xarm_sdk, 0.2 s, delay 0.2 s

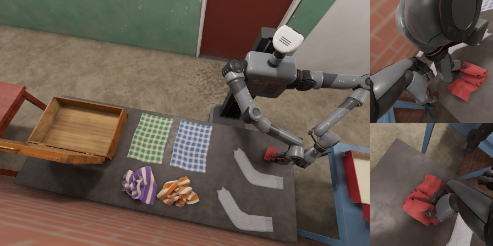R 467 207 801, -13 -55 -82, 16 81 -57, 3, tips 16 33 124, 24 52 125, 6 54 125, -13 51 121. L 482 310 900, 0 0 -100, -87 48 0, 40, tips 17 -18 123, 26 -75 124, 6 -75 124, -15 -75 121. Base. Camera 830 -405 1999, -39 -4 -92, -16 99 3
right.set_servo_cartesian([466.6, 206.6, 800.5, -145.6, -1.0, 168.0])
right.set_gripper_position(25)
right.move_thumb(16.2, 33.5, 124.3)
right.move_index(23.9, 52.0, 125.3)
right.move_middle(5.6, 53.6, 125.2)
right.move_ring(-12.9, 50.5, 121.3)
left.set_servo_cartesian([481.8, 309.7, 900.5, 179.9, 0.0, -119.0])
left.set_gripper_position(352)
left.move_thumb(17.2, -18.5, 123.3)
left.move_index(26.1, -74.8, 124.4)
left.move_middle(5.6, -74.7, 124.2)
left.move_ring(-15.1, -75.3, 120.9)
base.move(0.0, 0.0, 0.0)

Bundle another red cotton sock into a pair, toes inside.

right.set_servo_cartesian([466.6, 206.7, 800.5, -145.5, -1.0, 168.0])
right.set_gripper_position(274)
right.move_thumb(16.8, 22.3, 122.8)
right.move_index(25.6, 71.6, 123.6)
right.move_middle(5.6, 69.9, 124.5)
right.move_ring(-14.8, 68.3, 121.4)
left.set_servo_cartesian([481.8, 309.9, 900.4, 179.9, 0.0, -119.0])
left.move_thumb(17.3, -18.3, 123.3)
left.move_index(26.5, -74.9, 124.4)
left.move_ring(-15.1, -75.4, 120.8)
